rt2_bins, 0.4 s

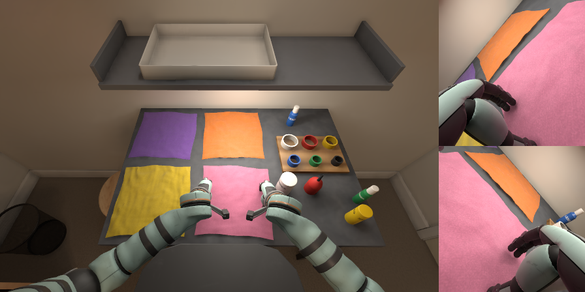R 344 -150 19, 0 0 -100, 100 -6 0, 56, tips 13 5 105, 18 74 106, 3 74 105. L 355 41 13, 0 0 -100, -100 5 0, 56, tips 13 -5 105, 18 -73 106, 4 -74 105. Base. Head 0 52. Camera 96 -1 691, 57 0 -82, 0 -100 0

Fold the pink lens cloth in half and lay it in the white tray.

0 128 128 126 128 128 128 78 128 128 128 128 128 128 128 128 128 128 128 127 128 128 127 97 128 123 128 128 131 128 128 130 128 128 128 128 128 128
